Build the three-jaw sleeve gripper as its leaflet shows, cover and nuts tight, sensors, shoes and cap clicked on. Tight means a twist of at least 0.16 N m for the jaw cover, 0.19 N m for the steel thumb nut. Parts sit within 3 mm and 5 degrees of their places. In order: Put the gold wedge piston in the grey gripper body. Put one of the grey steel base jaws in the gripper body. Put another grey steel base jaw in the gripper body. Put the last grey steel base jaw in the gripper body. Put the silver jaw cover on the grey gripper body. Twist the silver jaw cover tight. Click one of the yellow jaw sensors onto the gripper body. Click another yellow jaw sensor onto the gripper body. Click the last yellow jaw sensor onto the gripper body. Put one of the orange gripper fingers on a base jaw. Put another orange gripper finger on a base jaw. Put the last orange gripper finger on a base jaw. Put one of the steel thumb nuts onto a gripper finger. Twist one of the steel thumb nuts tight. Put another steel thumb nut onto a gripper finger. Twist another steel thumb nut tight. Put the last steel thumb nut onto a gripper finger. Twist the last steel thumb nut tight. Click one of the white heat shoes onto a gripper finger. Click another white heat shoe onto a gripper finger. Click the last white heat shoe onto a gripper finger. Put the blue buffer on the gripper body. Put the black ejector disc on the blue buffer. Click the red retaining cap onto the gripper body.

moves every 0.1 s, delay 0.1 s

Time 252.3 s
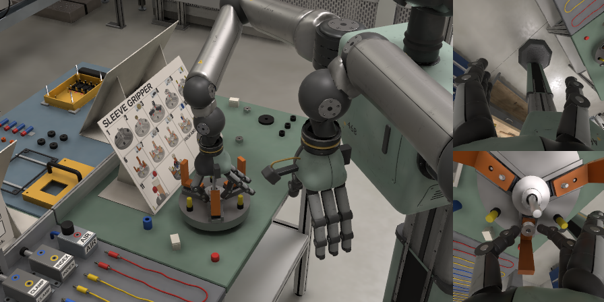C536 R489755550504600501594496534027t500477645i523598633m500521646r477596635e505650611 L532671437500600500467500594126t500576645i523426647m500426647r477426647e564596369

R501499500500493500500m500501500
R501499500500517500500t500504499i500501499m500494498r500504496
R502499500500537501500t500509497i500497503m500485495r500499501
R502499500500545501500t500512496i500493505m500482493r500495504e502497502
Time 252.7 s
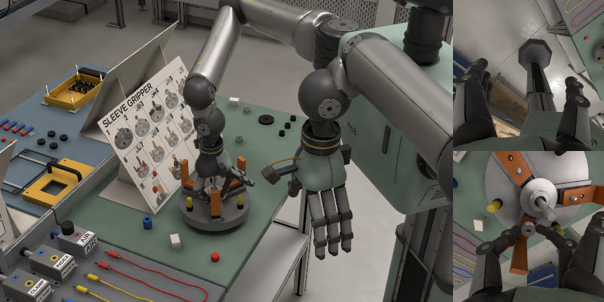C536 R489755550504600501589496546022t500479644i523601631m500519646r477600632e505650611 L532671437500600500467500594126t500576645i523426647m500426647r477426647e564596369

R501499499500546500500i500492506m500484494r500494505
R500499499500546500500t500512496i500494505m500484494r500494505
R501499499500546500500i500493504r500494504
R501499499500546500500i500493504
